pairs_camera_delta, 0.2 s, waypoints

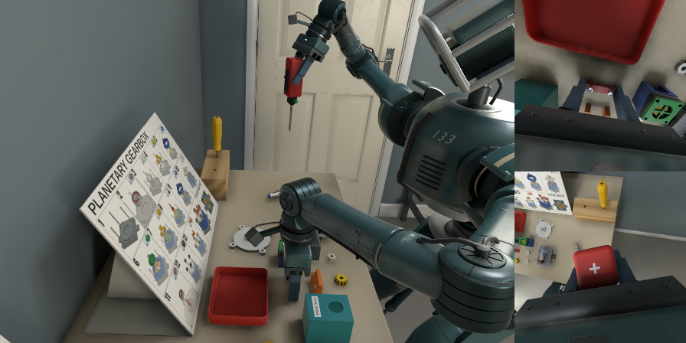R 101 -268 1085, -50 83 24, -35 -45 82, 42. L 71 230 770, -3 89 46, 1 -46 89, 47. Base. Camera 576, 3 -88 -47

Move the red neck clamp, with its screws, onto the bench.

R: position x=+0 y=-1 z=+0 grip=-10 | L: position x=+0 y=+1 z=+0 grip=+13 | base forward=+0 left=+0 turn_left=+0.0
